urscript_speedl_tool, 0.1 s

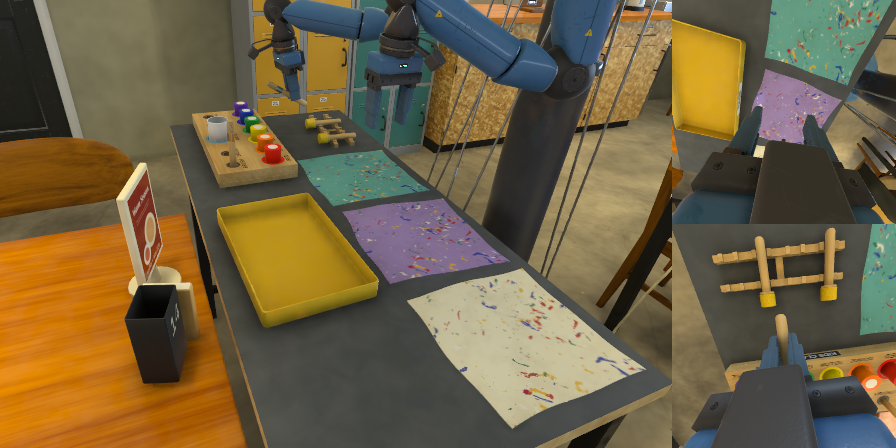R -102 390 1268, 17 98 3, 43 -5 -90, 14. L 112 295 834, -4 100 2, 87 3 49, 60. Base. Camera 509, 3 54 84, 100 -5 0

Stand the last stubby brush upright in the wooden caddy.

speedl(in_tool([-0.127, 0.086, -0.065, -0.02, -0.67, -0.12]), a=5) # right
rq_move(231) # right
speedl(in_tool([0.000, 0.000, 0.000, 0.00, 0.00, 0.00]), a=5) # left
rq_move(93) # left
set_base([0.000, 0.000, 0.00])
